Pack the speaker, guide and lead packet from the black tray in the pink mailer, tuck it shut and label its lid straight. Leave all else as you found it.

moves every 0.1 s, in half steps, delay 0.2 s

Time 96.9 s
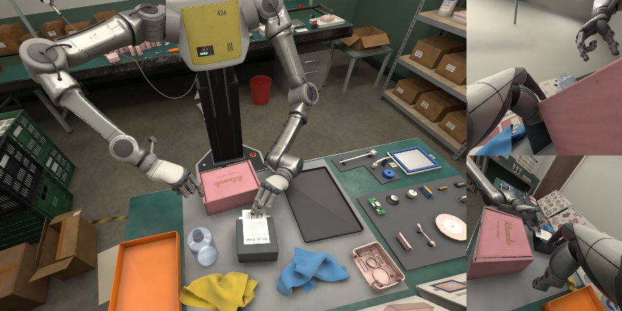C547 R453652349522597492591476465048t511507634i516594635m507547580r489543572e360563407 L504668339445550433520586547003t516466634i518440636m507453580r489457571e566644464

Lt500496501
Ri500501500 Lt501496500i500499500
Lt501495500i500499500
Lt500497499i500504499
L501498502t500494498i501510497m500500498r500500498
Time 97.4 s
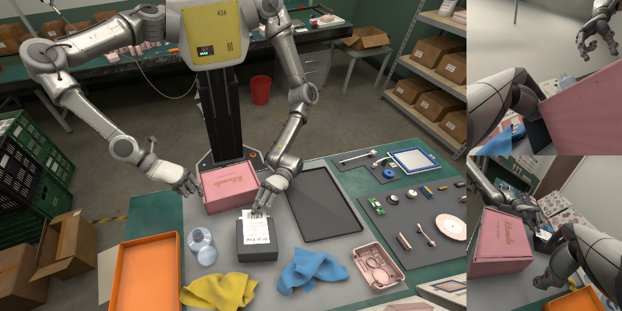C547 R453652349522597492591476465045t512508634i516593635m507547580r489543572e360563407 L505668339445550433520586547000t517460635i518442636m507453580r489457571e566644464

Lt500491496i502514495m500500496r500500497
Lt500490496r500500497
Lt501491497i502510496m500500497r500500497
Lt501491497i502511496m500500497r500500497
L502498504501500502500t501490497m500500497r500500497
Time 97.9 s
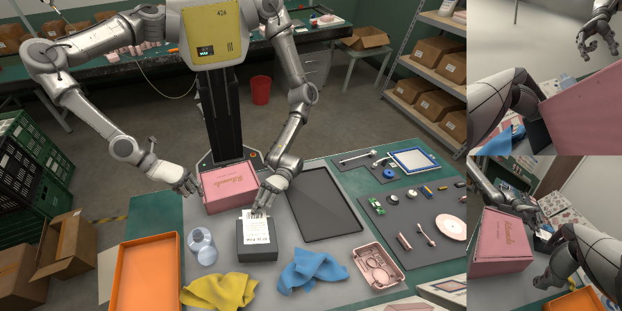C547 R453652349522597492591476465045t512508634i516593635m507547580r489543572e360563407 L504668339445550433520586547000t517458633i518445635m507453576r489456567e565644463

L502488504500500509500t501490497m500500497r500499497
L503474505500500516500t501490497m500500497r500499497
L504460507499500523500t501491497m500500497r500499497
R502498504 L503446510500500530500
L503432510500500525500t500492497m500499497r500499498
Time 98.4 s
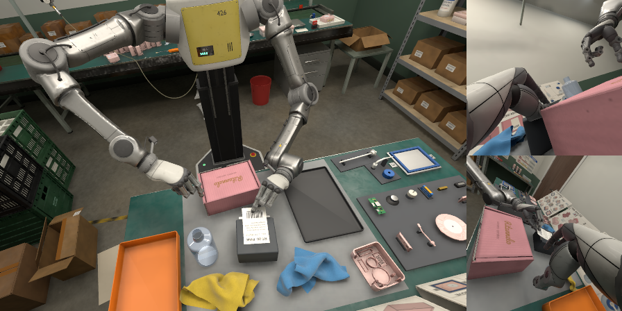C547 R453652349522597492591476465045t512508634i516593635m507547580r489543572e360563407 L505663339440543433511588547000t517457633i518446635m507453571r489455562e566644464

L498424510498500517500t500492497
L492420515t501492497r500498499
L482424530499496503500t501491497m500499499
L460444557496490502500t501491497
L442468583496486500500t501491497
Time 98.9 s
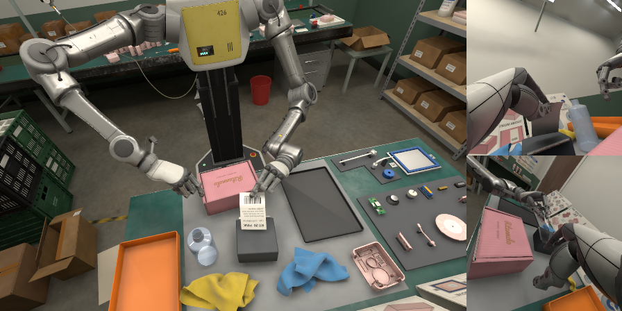C547 R453652349522597492591476465045t512508634i516593635m507547580r489543572e360563407 L503644343435535432499588547000t517458633i518446635m507452568r489453560e565648470

L434482592496484500500t501491497
L433490590496482500500t501491497
L432496589494482501500t501492497
L433500583494484501500t501492497
L442502565496488500500
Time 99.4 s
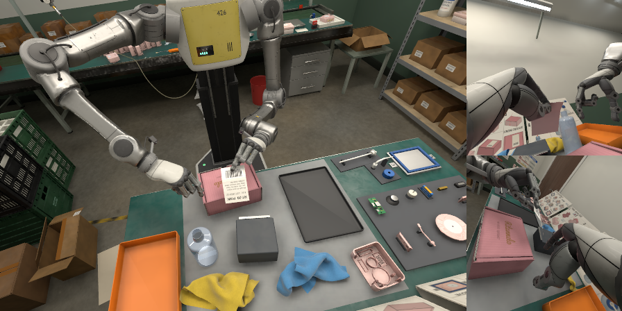C547 R453652349523597492591476465045t512508634i516593635m507547580r489543572e360563407 L487639365447533422492590543000t517458633i518446635m507451568r489453560e531664498

L457504543497490499500
L476504522
hold
hold
hold
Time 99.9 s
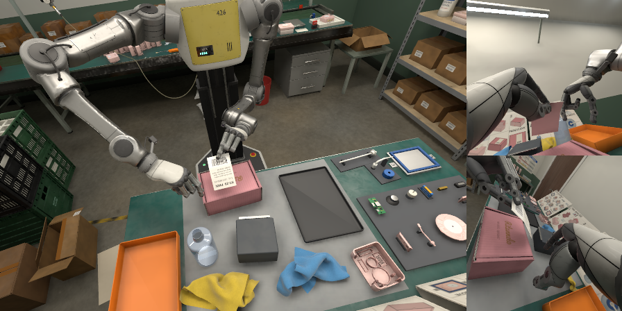C547 R453652349522597492591476465045t512508634i516593635m507547580r489543572e361564407 L477640375453532417489591541000t517458633i518446635m507451568r489453560e515664510

L500498504501500502500
L499500503
L501500502501498502500
hold
hold
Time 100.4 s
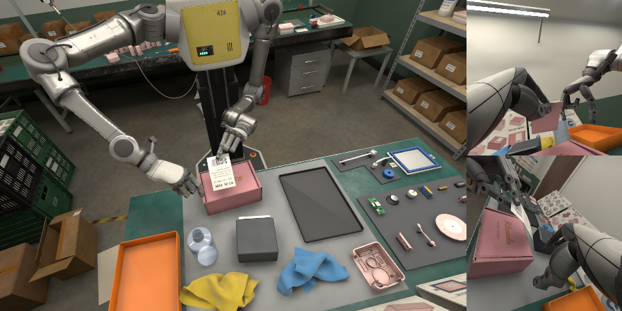C547 R453652349522597492591476465045t512508634i516593635m507547580r489543572e361563407 L477640375453532418488590541000t517458633i518446635m507451568r489453560e514663510

hold
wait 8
R506498503 L506498503 B500498500
R511498503 L511498503 B500496500
R514498504 L514498504 B499494500
R518498504 L518498504 B499492500
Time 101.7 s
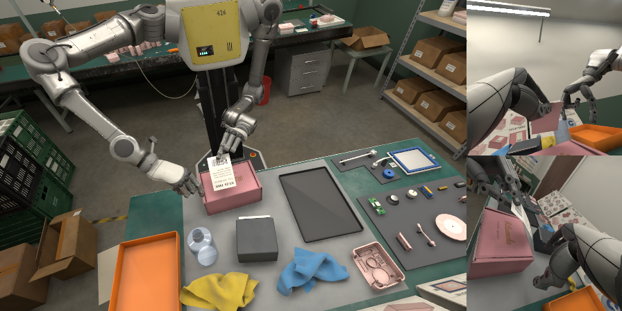C547 R453652349522597492591476465045t512508634i516593635m507547580r489543572e360564406 L478640375453532417488590541000t517458633i518446635m507451568r489453560e513664510

R522498507 L521498505 B499489500
R526498506 L525498505 B499488500
R528498506 L528498506 B498487500
R530498505 L530498505 B498486500
R533496507 L532498505 B499485500
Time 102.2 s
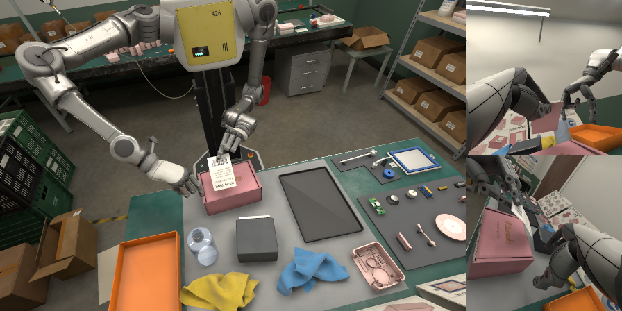C547 R453652349522597492591476465045t512508634i516593635m507547580r489543572e357565404 L478640375453532417488590541000t517458633i518446635m507451568r489453560e513664510

R533498507 L532498505 B499484500
R534498504 L534498504 B498484500
R532498505 L533500507 B498484500
R533496507 L533498507 B498484499
R531496506 L531498506 B499485500
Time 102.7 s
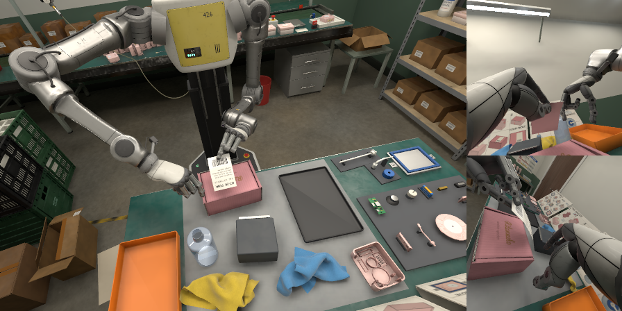C547 R453652349522597492591476465045t512508634i516593635m507547580r489543572e354567400 L478640375453532417488590541000t517458633i518446635m507451568r489453560e512665510

R530498505 L530498505 B499486500
R527498504 L527498504 B499487500
R525498505 L525498505 B499489500
R521498505 L521498505 B499491500
R516498505 L518498504 B499492500
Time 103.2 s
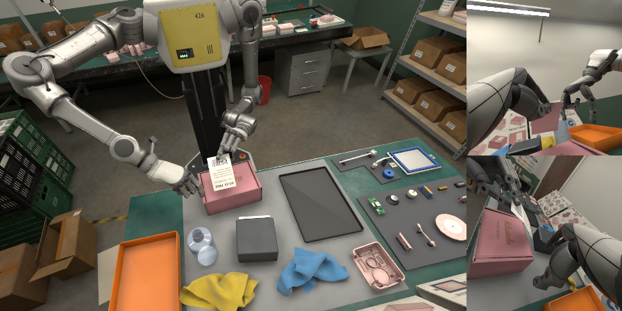C547 R453652349522597492591476465045t512508634i516593635m507547580r489543572e351568397 L478640375453532417488590542000t517458633i518446635m507451568r489453560e512665510

R512498505 L514498504 B499494500
R509498504 B499496500
L504498503
hold
hold
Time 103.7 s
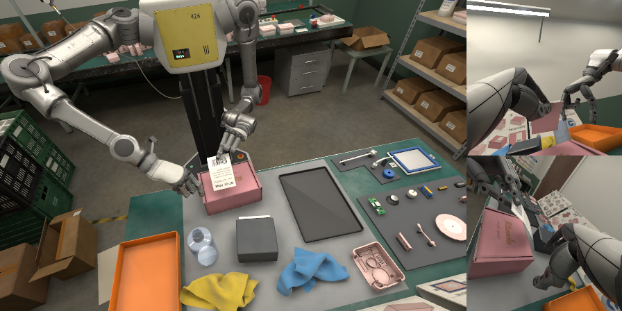C547 R453652350522597492591476465045t512508634i516593635m507547580r489543572e350569396 L477640375453532417488590541000t517458633i518446635m507451568r489453560e511665511

R501498502
hold
hold
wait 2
L501502502502498504500
L500504500504494507500
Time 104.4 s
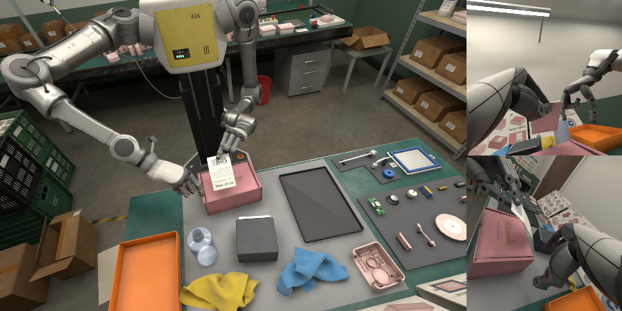C547 R453652350522597492591476465045t512508634i516593635m507547580r489543572e349569396 L477640375453532417488590541000t517458633i518446635m507451568r489453560e511665510

L500506500504492507500
L500506500506494506500
L500506500506494506500
L500506500504494507500
L500506500505492509500
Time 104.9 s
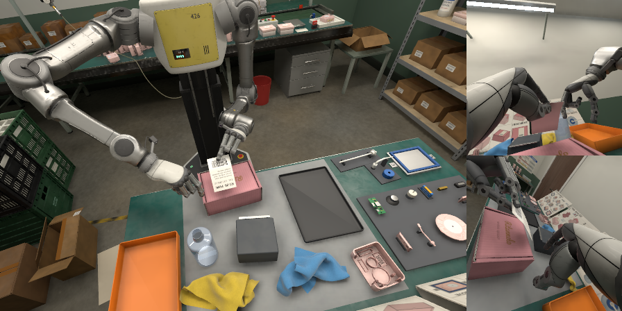C547 R453652350522597492591476465045t512508634i516593635m507547580r489543572e349569396 L477641374455532417481588544000t517458633i518446635m507451568r489453560e502665512

L500504500506492506500
L500500500
L501500502501500502500
hold
hold
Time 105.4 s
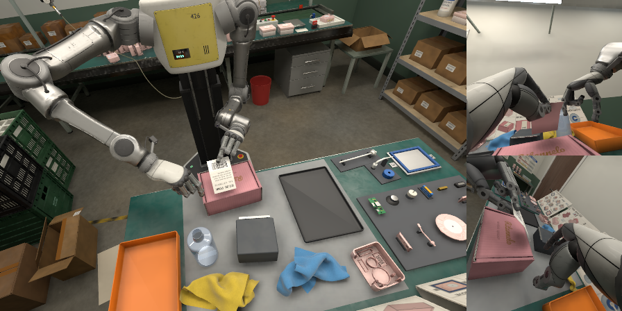C547 R453652350522597492591476465045t512508634i516593635m507547580r489543572e350569396 L477643374458533415475585546000t517458633i518446635m507451568r489453560e495664513

R514498504 L503510501
R526500506 L502524499
R545502508 L501528502
R558502510 L500526509
R566502513498498501500 L499524514
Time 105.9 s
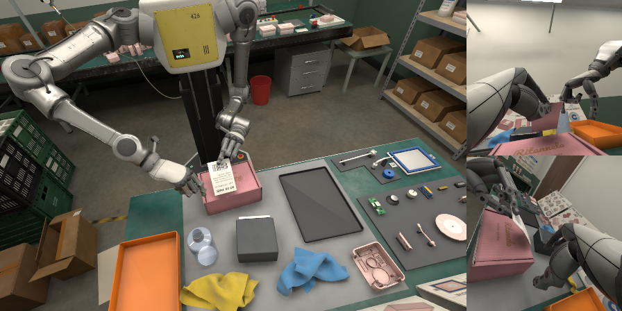C547 R457653350522597492591476465045t512508634i516593635m507547580r489543572e353571395 L477647374458533416474585546000t517458633i518446635m507451568r489453560e496665513

R568502513 L498526517
R563502512 L498524517
R558502512499498498500 L498524517
R559506514 L497522515
R563512521 L498522513
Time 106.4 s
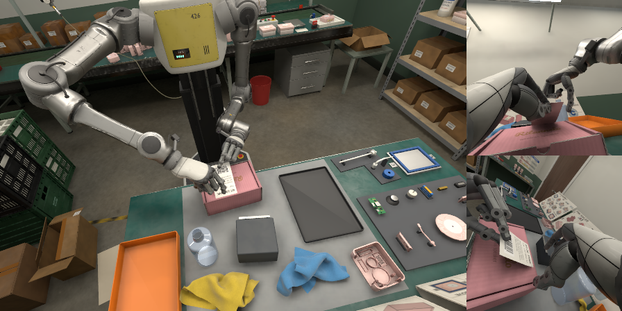C547 R473654352522597492591476466045t512508634i516593635m507547580r489543572e365575391 L477653377458533416474585546000t517458633i518446635m507451568r489453560e498665517

R563516521 L498520510
R558518519 L499516507
R537522514 L500510504
R514524509
R502524504 L499498503
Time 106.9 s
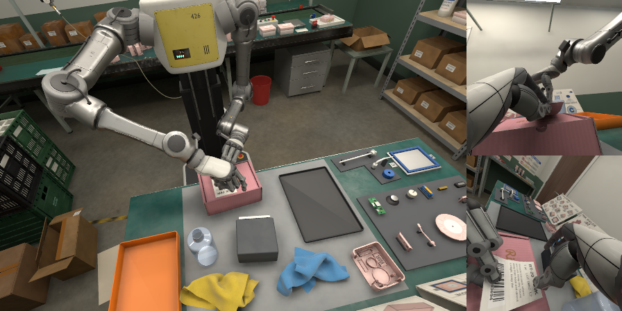C547 R489658357523597492591476467045t512508634i516593635m507547580r489543572e377582390 L476659379458533416474585546000t517458633i518446635m507451568r489453560e499665519

R498526501
R498526501
hold
Rt500499501
Rt500498501
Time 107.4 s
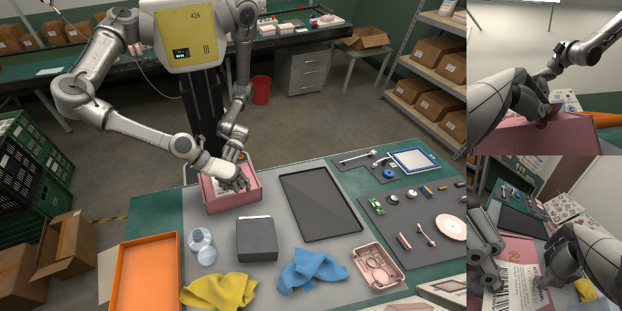C547 R490660357521597492592478467044t512510633i516593635m507547580r489543572e378582389 L476659379458533416474585546000t517458633i518446635m507451568r489453560e500665519

Lt501494498i501508497
Rt500497501 Lt500498499i500503499
R501524502 Lt500501500i500499500
Rt499496501
Lt500501500i500499500
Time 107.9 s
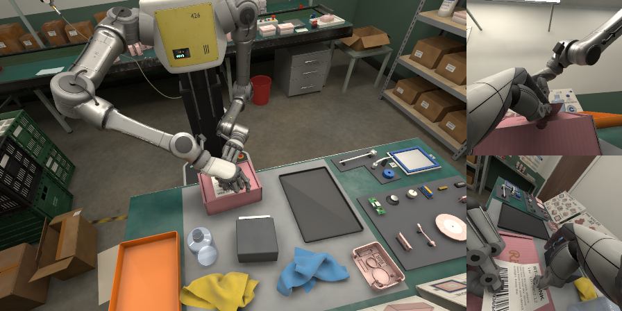C547 R490660357520598492592478467044t512510634i516593635m507547580r489543572e379582389 L476659379458533416474585546000t517459633i518446635m507451568r489453560e500665519

Li500498500
Lt500503500i500497500
Rt499495500 Lt499504500i499495500
Lt499504499
hold
